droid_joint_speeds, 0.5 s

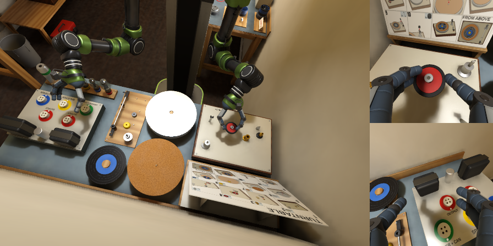R joints 29 6 122 47 -86 77, 589 -387 222, 72 -25 -64, -32 -95 0, 90, tips 0 -54 145, 12 53 146, -12 53 146. L joints 25 -9 132 44 -89 68, 510 323 173, 70 23 -67, 19 -97 -13, 46, tips 0 32 145, 12 -25 145, -12 -38 147. Torso joints 612. Base. Camera 862 110 889, -41 0 -91, -19 98 9

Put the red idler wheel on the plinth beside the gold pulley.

[0.00, 0.00, 0.00, 0.00, 0.00, 0.00, 0.29, 0.000, 0.000, 0.000, 0.000, 0.000, 0.000, 0.000, 0.000, 0.000, 0.60, 0.05, -0.19, 0.14, -0.07, -0.26, 0.75, 0.000, 0.000, 0.000, 0.000, 0.000, 0.000, 0.000, 0.000, 0.000, 0.000, 0.000, 0.000, 0.000]
